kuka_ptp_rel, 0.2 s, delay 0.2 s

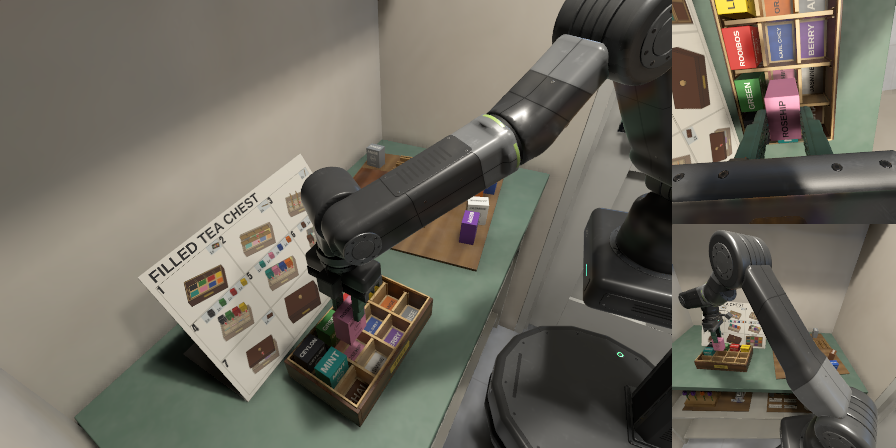R joints -46 54 54 0 71 146, 554 425 157, 1 0 -100, -98 17 0, 32. Torso joints 473. Base. Camera 348 755 667, 41 -65 -64, -89 -45 -11

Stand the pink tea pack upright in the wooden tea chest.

PTP_REL {A1 0.00, A2 1.39, A3 0.82, A4 0.00, A5 -2.20, A6 0.00}
GRIP(1.1)
